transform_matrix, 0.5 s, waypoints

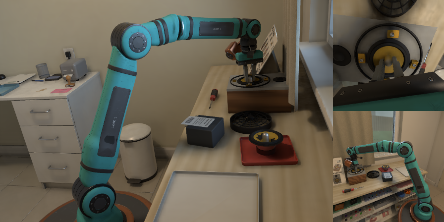R 602 600 133, 0 0 -100, -93 -38 0, 22. Camera 740 -870 641, -33 86 -39, 94 30 -13
matrix: 0.377 -0.926 -0.002 0.602 -0.926 -0.377 0.000 0.600 -0.001 0.002 -1.000 0.133; gripper: 0.022

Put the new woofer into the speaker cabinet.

matrix: 0.377 -0.926 -0.003 0.602 -0.926 -0.377 -0.001 0.600 0.000 0.003 -1.000 0.131; gripper: 0.049
